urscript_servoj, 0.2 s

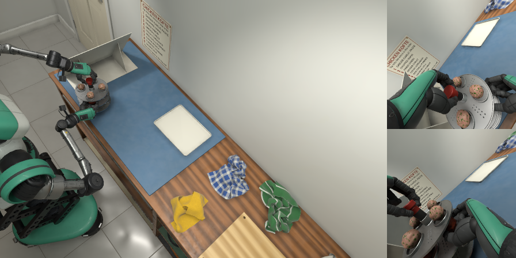R joints 49 16 -70 121 -27 -82 146, 498 107 119, 64 72 -25, 75 -66 0, 21, tips 15 21 124, 15 70 125, 6 43 70, -10 41 62, -21 39 56. L joints 142 57 -114 115 89 -60 37, 528 157 213, 9 3 -100, -93 37 -7, 16, tips 16 -35 123, 24 -67 125, 5 -67 125, -10 -43 56, -22 -42 51. Torso joints 206. Base. Camera 226 -820 1354, 42 31 -85, 74 -65 13
servoj([0.8616, 0.2832, -1.2235, 2.1086, -0.4689, -1.4299, 2.5414]) # right
rq_move(201) # right
set_thumb([0.015, 0.021, 0.124]) # right
set_index([0.015, 0.070, 0.125]) # right
set_middle([0.006, 0.043, 0.070]) # right
set_ring([-0.010, 0.041, 0.062]) # right
set_little([-0.021, 0.039, 0.056]) # right
servoj([2.4808, 0.9916, -1.9859, 2.0002, 1.5483, -1.0481, 0.6540]) # left
rq_move(211) # left
set_thumb([0.016, -0.035, 0.123]) # left
set_index([0.024, -0.067, 0.125]) # left
set_middle([0.005, -0.067, 0.125]) # left
set_ring([-0.010, -0.043, 0.056]) # left
set_little([-0.022, -0.042, 0.051]) # left
set_torso([0.206])
set_base([0.000, 0.000, 0.0000])

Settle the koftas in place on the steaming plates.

servoj([0.8582, 0.2856, -1.2264, 2.1145, -0.4733, -1.4325, 2.5431]) # right
rq_move(240) # right
set_thumb([0.015, 0.025, 0.124]) # right
set_index([0.015, 0.068, 0.125]) # right
set_little([-0.021, 0.039, 0.057]) # right
servoj([2.4913, 0.9924, -1.9773, 2.0017, 1.5563, -1.0582, 0.6536]) # left
rq_move(250) # left
set_thumb([0.019, -0.066, 0.107]) # left
set_index([0.021, -0.050, 0.119]) # left
set_middle([0.005, -0.050, 0.117]) # left
set_ring([-0.010, -0.043, 0.055]) # left
set_little([-0.021, -0.041, 0.052]) # left
set_base([0.000, 0.000, -0.0003])
